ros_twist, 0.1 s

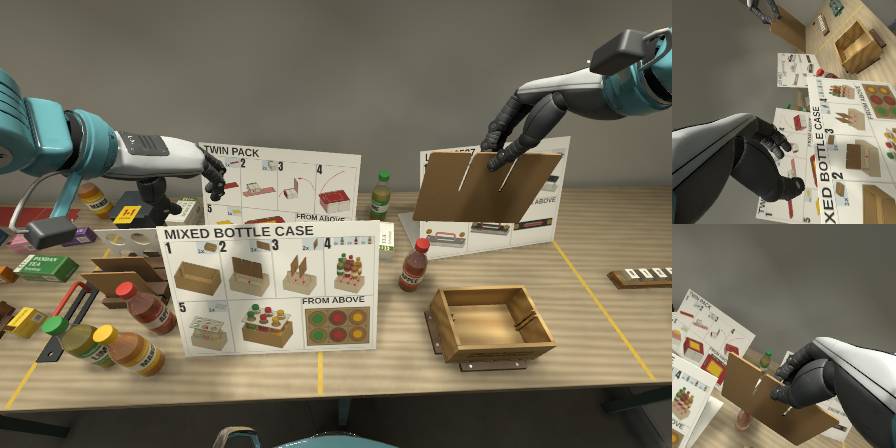R 435 -220 428, 0 31 -95, 100 0 0, 0, tips 15 40 125, 24 54 125, 6 53 126. L 414 210 372, 30 16 -94, -60 80 -6, 40, tips 15 -19 124, 24 -75 125, 6 -74 125. Base. Head 0 48. Camera 111 -1 649, 67 0 -74, 0 -100 0

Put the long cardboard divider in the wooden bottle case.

right_twist: {linear: {x: 0.000, y: 0.000, z: 0.000}, angular: {x: 0.00, y: 0.00, z: 0.00}}
right_gripper: {position: 0.000}
right_thumb: {thumb_x: 0.000, thumb_y: 0.000, thumb_z: 0.000}
right_index: {index_x: 0.000, index_y: 0.000, index_z: 0.000}
right_middle: {middle_x: 0.000, middle_y: 0.000, middle_z: 0.000}
left_twist: {linear: {x: 0.000, y: 0.000, z: 0.000}, angular: {x: 0.00, y: 0.00, z: 0.00}}
left_gripper: {position: 0.040}
left_thumb: {thumb_x: 0.000, thumb_y: 0.000, thumb_z: 0.000}
left_index: {index_x: 0.000, index_y: 0.000, index_z: 0.000}
left_middle: {middle_x: 0.000, middle_y: 0.000, middle_z: 0.000}
cmd_vel: {linear: {x: -0.052, y: -0.239}, angular: {z: -0.13}}
head: {pan: 0.00, tilt: 0.00}
